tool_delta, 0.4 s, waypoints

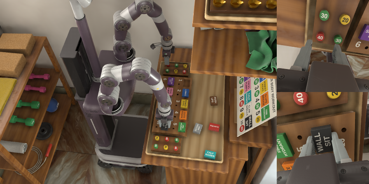R -13 1619 917, -3 100 -8, -99 -1 16, 39. L 27 1570 1364, -1 100 -1, -17 -1 -99, 47. Base. Camera 2443, -8 81 58, 99 10 0

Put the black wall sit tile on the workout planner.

R499500503500500500515 L500500500 B500500500
